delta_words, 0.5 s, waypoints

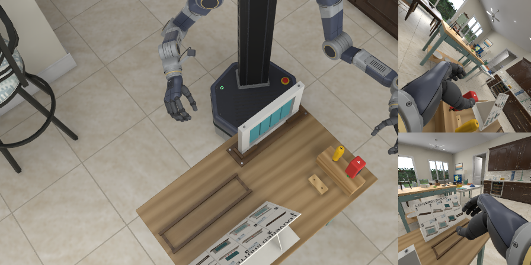R -142 1417 723, 51 63 -59, -39 -45 -81, 42, tips 15 18 124, 21 75 125, 4 75 125, -12 76 122, -28 78 109. L 532 1513 631, -79 10 -60, -61 1 80, 66, tips 15 -6 124, 22 -87 125, 4 -87 125, -12 -88 122, -27 -90 109. Base. Camera 1779, -7 91 41, 100 8 0

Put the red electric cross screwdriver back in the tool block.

done
